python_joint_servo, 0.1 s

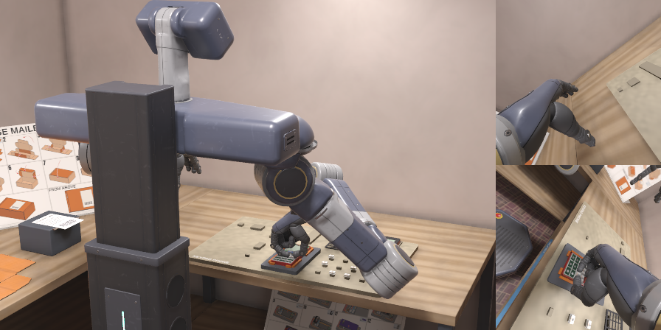R joints 52 46 -80 111 64 -86 -38, 382 -97 29, 6 -14 -99, 9 99 -13, 2, tips 18 34 106, 18 58 108, 6 43 70, -10 41 62, -21 39 56. L joints 7 25 8 128 9 -101 -9, 467 251 161, 26 0 -97, -97 0 -26, 96, tips 15 12 123, 21 -106 124, 4 -106 125, -13 -107 122, -28 -104 102. Torso joints 519. Base. Camera -1191 -782 760, 86 44 -28, 45 -89 -2
right.servo_j([0.915, 0.802, -1.399, 1.939, 1.123, -1.494, -0.660])
right.gripper.move(0.002)
right.move_thumb(0.018, 0.034, 0.106)
right.move_index(0.018, 0.058, 0.108)
right.move_middle(0.006, 0.043, 0.070)
right.move_ring(-0.010, 0.041, 0.062)
right.move_little(-0.021, 0.039, 0.056)
left.servo_j([0.126, 0.431, 0.132, 2.228, 0.159, -1.770, -0.163])
left.gripper.move(0.096)
left.move_thumb(0.015, 0.012, 0.123)
left.move_index(0.021, -0.106, 0.124)
left.move_middle(0.004, -0.106, 0.125)
left.move_ring(-0.013, -0.107, 0.122)
left.move_little(-0.028, -0.104, 0.102)
torso.move(0.519)
base.move(0.000, 0.000, 0.000)

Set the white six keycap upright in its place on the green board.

right.servo_j([0.913, 0.803, -1.398, 1.940, 1.124, -1.494, -0.659])
right.move_thumb(0.018, 0.033, 0.106)
right.move_index(0.018, 0.059, 0.108)
